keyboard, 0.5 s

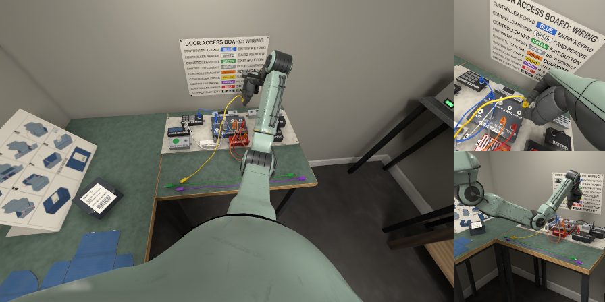R 85 504 679, -24 97 -5, -10 3 99, 0, tips 20 43 148, 22 70 149, 8 54 75, -14 52 67. Base. Head 14 53. Camera 1568, 0 80 60, 100 0 0

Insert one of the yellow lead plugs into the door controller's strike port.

> a38 f83 w35 k1 j18 x1
